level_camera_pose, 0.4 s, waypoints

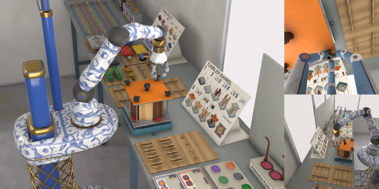R 86 1125 1998, -2 100 -1, 53 2 85, 24, tips 0 -21 146, 16 9 146, -17 10 146. Base. Camera 1349, 0 53 85, 100 0 0
R522781749498600499553502585024t500500500i500500500m500500500 B500500500

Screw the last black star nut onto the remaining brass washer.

R522782749498600499573502568009t500523488i476481483m522483485
